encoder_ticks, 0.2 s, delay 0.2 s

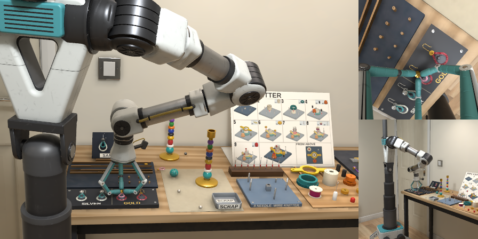R joints 59 46 -118 130 35 -70 -98, 310 -120 1, 5 2 -100, -95 -31 -6, 12, tips 0 -13 166, 11 6 167, -11 6 166. Torso joints 521. Base. Camera -911 -409 720, 94 9 -33, 12 -99 7
2719,2572,706,3525,2442,1247,934,12,0,-13,166,11,6,167,-11,6,166,521,0,0,2048

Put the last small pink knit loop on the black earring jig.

2730,2577,710,3543,2452,1236,935,17,0,-15,167,13,8,167,-13,8,167,521,0,0,2048
